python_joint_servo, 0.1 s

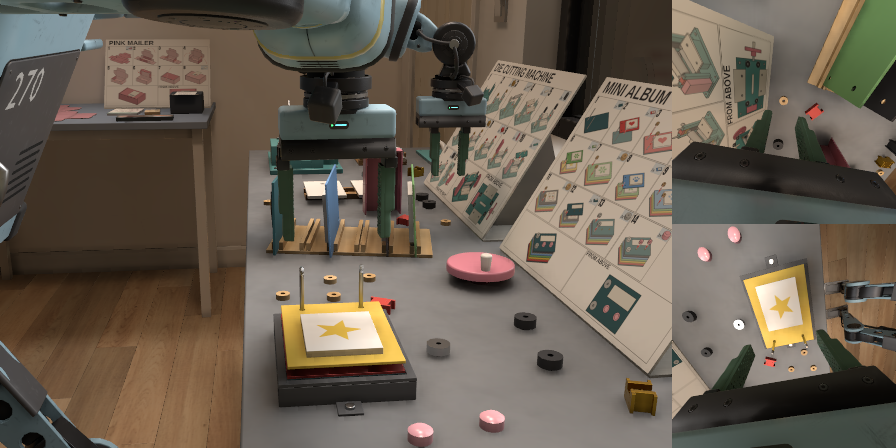R joints 117 37 -98 116 -93 83 -13, 432 -137 144, 1 0 -100, -100 -3 -1, 87. L joints 119 28 -122 44 -66 72 99, 664 353 102, 1 1 -100, -100 5 -1, 34. Torso joints 417. Base. Camera 374 -842 348, 8 96 -27, 100 -8 0
right.servo_j([2.038, 0.651, -1.712, 2.030, -1.620, 1.451, -0.224])
right.gripper.move(0.087)
left.servo_j([2.079, 0.484, -2.125, 0.770, -1.146, 1.252, 1.720])
left.gripper.move(0.034)
torso.move(0.417)
base.move(0.000, 0.000, 0.000)

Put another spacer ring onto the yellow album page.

left.servo_j([2.058, 0.488, -2.102, 0.769, -1.168, 1.245, 1.487])
